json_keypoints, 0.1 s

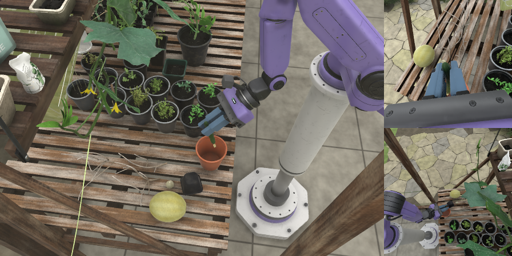R 366 -121 198, 78 -23 -58, -28 -96 0, 14. Camera 683 242 931, -33 -44 -84, -80 61 -1
{"arm": {"points": [272.0, -93.5, 267.4, 370.4, -104.8, 197.6, 361.0, -137.2, 197.6]}}

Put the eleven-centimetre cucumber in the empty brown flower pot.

{"arm": {"points": [272.2, -93.7, 262.7, 370.1, -106.3, 192.8, 361.4, -135.8, 192.8]}}
